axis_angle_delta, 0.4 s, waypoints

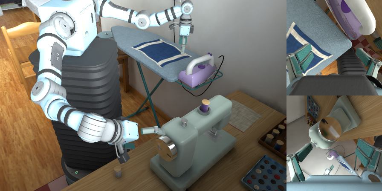R 447 -494 262, 56 52 -64, -78 9 -61, 120. L 552 212 262, 0 0 -100, 0 -100 0, 120. Camera 509 -993 819, -12 79 -60, 99 15 0

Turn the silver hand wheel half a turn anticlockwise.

right position: 2.5 -2.1 -2.5; rotation: 0.55 0.36 -0.75 34.7
left position: 0.0 0.0 0.0; rotation: -0.03 1.00 -0.02 0.1
